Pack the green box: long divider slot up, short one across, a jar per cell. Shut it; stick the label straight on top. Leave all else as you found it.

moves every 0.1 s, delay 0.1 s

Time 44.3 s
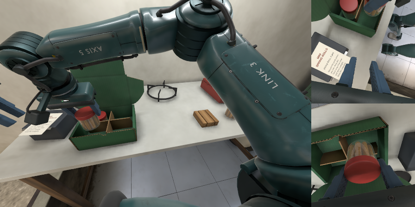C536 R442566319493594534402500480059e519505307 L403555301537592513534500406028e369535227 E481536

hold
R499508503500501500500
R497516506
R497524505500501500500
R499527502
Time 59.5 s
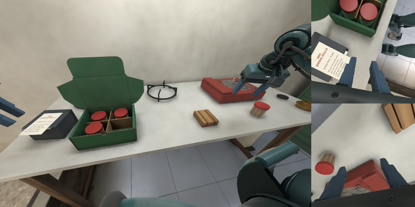C536 R599563347507594533403499523067e626551276 L403555301537592513534500406028e369534227 E481536

R556497507500505499500
R557497508500505499500
R553502508501505499500
R546513507501505499500
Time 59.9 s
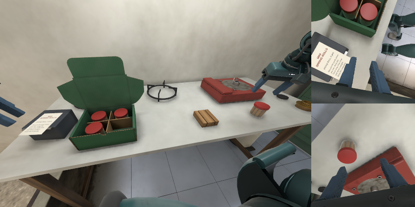C536 R623562350510594532405500530067e627554273 L403555301537592513534500406028e369534227 E481536

R534520506
R518523505500502500500
R505518503
hold
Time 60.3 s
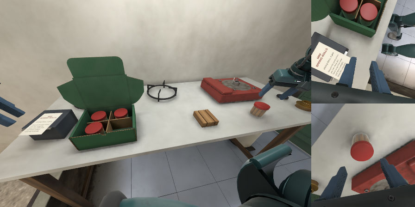C536 R634571352511594532406499534067e627556271 L403555301537592513534500406028e369534227 E481536

R500502501
hold
R500500500
R500506501500500499509
R501517503
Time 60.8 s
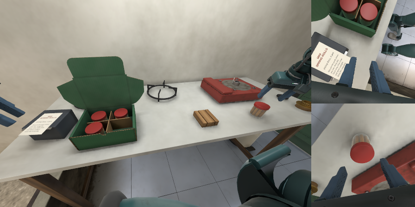C536 R634572352511594532406500534067e627557270 L403555301537592513534500406028e369534227 E481536

R502526505500500500500e500507495
R503529507e499509498
R503527508e500504497
R503524508e500502499
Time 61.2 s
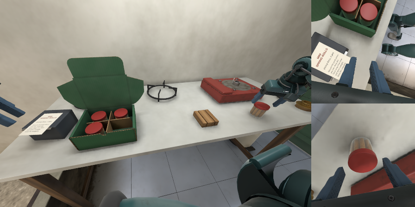C536 R635583355512594532406500534076e627560269 L403555301537592513534500406028e369534227 E481536

R502517506
hold
hold
hold
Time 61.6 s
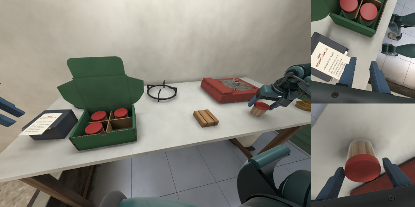C536 R636589357512594532406500534076e627560268 L403555301537592513534500406028e369534227 E481536

R500500500
R500500500500500500460
R500500500500500500460
R500500500500500500460
R500500500500500500460
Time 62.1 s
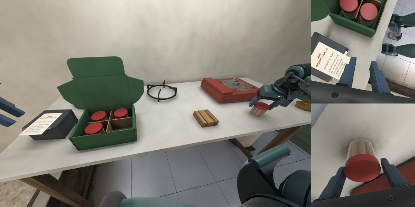C536 R636589357512594532406500534065e627560268 L403555301537592513534500406028e369534227 E481536

R500500500500500500490
R500500500500500500490
R500498500500500500490
R500488500
R499475500
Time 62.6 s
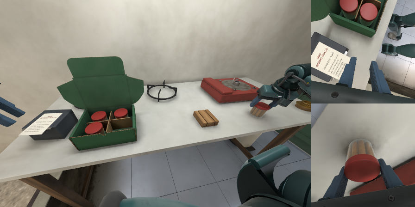C536 R636588357512594532406500534059e627560268 L403555301537592513534500406028e369534227 E481536

R499461500
R498451500
R493447499500499500500
R485451497500498500500
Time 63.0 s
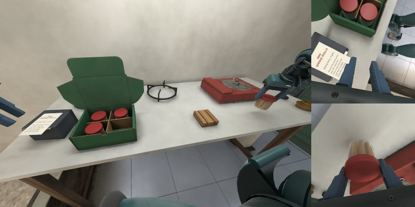C536 R635573357512594532406500534059e627554272 L403555301537592513534500406028e369534227 E481536

R470466496500496500500
R455482495500494500500
R446494493499494500500
R444499493499494500500
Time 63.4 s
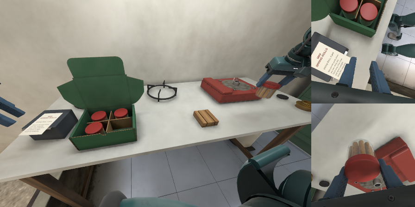C536 R624558355510594533404500529059e626549276 L403555301537592513534500406028e369534227 E481536

R444501493499493500500
R443501493500492500500
R444501493500493501500
R443501493500493501500
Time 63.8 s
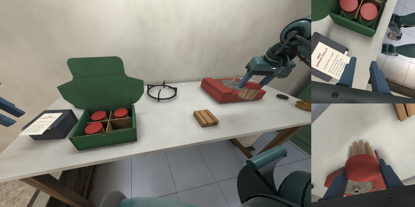C536 R600558352508594534402501519059e625546279 L403555301537592513534500406028e369534227 E481536

R443500493500493501500
R443500493500493500500e490479516
R444501493499493500500e489474517
R444500493500493501500
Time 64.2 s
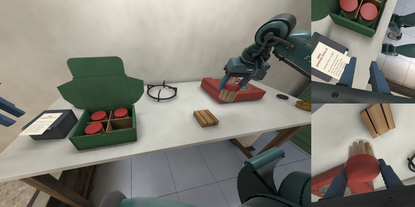C536 R576558349504594534400501509059e622540285 L403555301537592513534500406028e369534227 E481536

R443501493500493501500
R442500493500493501500
R442500493500492501500
R443500493500493501500e471471523
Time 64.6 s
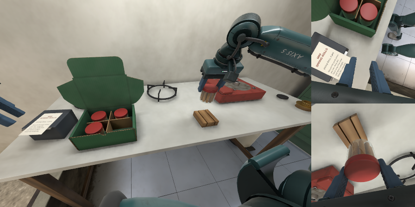C536 R553558346501594534400501499059e615528294 L403555301537592513534500406028e369534227 E481536

R443500493500493501500e467471523
R443500493500493501500e464474523
R443500493499493501500e461476522
R443500494500493501500e458478520
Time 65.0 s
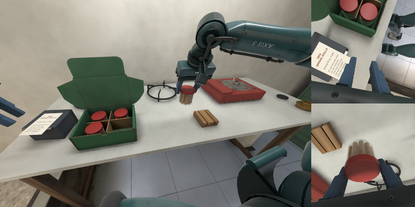C536 R529558343497594534401501489059e601517304 L403555301537592513534500406028e369534227 E481536

R443500493500493501500e456481518
R443500493500492501500
R443500493500492500500
R444500493500493500500
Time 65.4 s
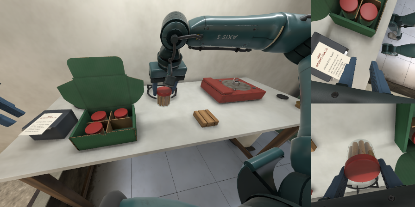C536 R505558340493594533402500479059e583508311 L403555301537592513534500406028e369534227 E481536

R445500493500494501500e452491509
R448499493500494501500e455493505
R458500495500494501500e463496503
R471500496500496501500
